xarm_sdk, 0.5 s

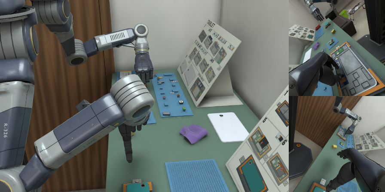R 318 -185 115, 0 9 -100, 3 100 9, 96, tips 15 -12 123, 21 106 124, 4 106 125, -13 107 122, -28 104 102. L 377 347 36, 0 0 -100, -1 100 0, 7, tips 15 -31 124, 15 -63 125, 6 -44 74, -10 -40 65, -22 -39 59. Base. Camera 324 -816 559, 5 90 -44, 100 -7 -3
right.set_servo_cartesian([318.3, -184.7, 115.0, 175.0, -0.1, 178.5])
right.set_gripper_position(850)
right.move_thumb(15.0, -12.3, 123.0)
right.move_index(21.1, 105.7, 124.2)
right.move_middle(3.8, 106.1, 125.1)
right.move_ring(-12.5, 106.7, 121.6)
right.move_little(-28.1, 104.4, 102.2)
left.set_servo_cartesian([377.5, 347.2, 36.1, -179.8, -0.1, -179.7])
left.set_gripper_position(65)
left.move_thumb(15.1, -30.9, 124.0)
left.move_index(15.3, -62.7, 125.1)
left.move_middle(6.3, -43.8, 74.2)
left.move_ring(-10.0, -40.5, 65.2)
left.move_little(-21.7, -38.7, 59.1)
base.move(0.0, 0.0, 0.0)

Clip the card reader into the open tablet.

right.set_servo_cartesian([318.5, -184.6, 114.8, 174.9, -0.1, 178.5])
right.move_thumb(14.9, -12.0, 123.1)
right.move_index(21.1, 105.6, 124.3)
right.move_middle(3.8, 106.2, 125.0)
right.move_ring(-12.6, 106.7, 121.6)
left.set_servo_cartesian([398.0, 330.7, 58.8, -179.9, -0.2, -168.2])
left.set_gripper_position(2)
left.move_thumb(15.2, -35.1, 124.0)
left.move_index(15.6, -58.4, 125.3)
left.move_middle(6.3, -43.6, 75.1)
left.move_ring(-10.0, -40.0, 66.7)
left.move_little(-21.2, -39.1, 58.3)
